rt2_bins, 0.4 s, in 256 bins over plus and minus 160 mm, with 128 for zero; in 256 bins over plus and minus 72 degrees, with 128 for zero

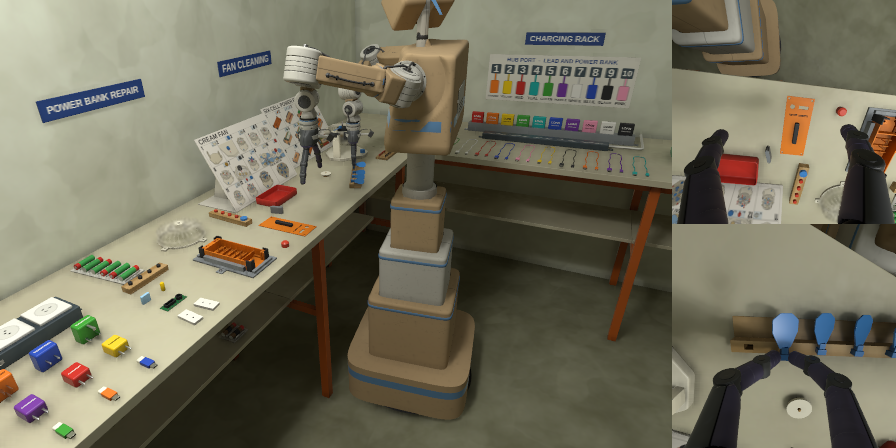R 333 -240 902, 0 0 -100, -24 97 0, 8, tips 0 -12 146, 0 12 147. L 315 278 1049, 1 0 -100, 0 100 0, 126, tips 0 75 146, 0 -74 147. Base. Camera -251 1601 1587, 31 -84 -46, -94 -33 -4

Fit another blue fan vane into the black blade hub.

0 128 128 137 128 128 128 255 128 128 128 128 128 128 128 128 128 128 128 128 0 128 128 128 128 128 128 128 128 128
